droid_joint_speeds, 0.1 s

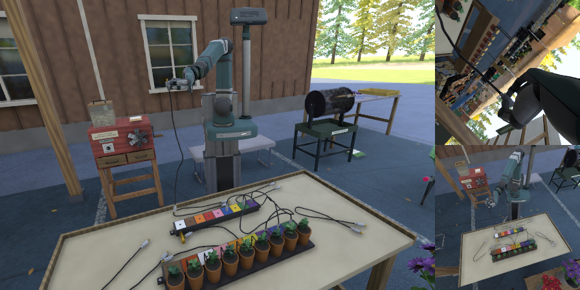R joints 28 -17 130 -15 -94, 489 -272 637, 42 -91 -7, 90 42 -15, 1, tips 18 34 106, 19 56 108, 6 46 62. Torso joints 792. Base. Camera 1317 -181 712, -93 10 -37, 13 99 -5

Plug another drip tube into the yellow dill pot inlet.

[0.00, 0.00, 0.00, 0.00, 0.00, 1.00, 0.000, 0.000, 0.000, 0.000, 0.000, 0.000, 0.000, 0.000, 0.000, 0.000, 0.000, 0.000, 0.00]
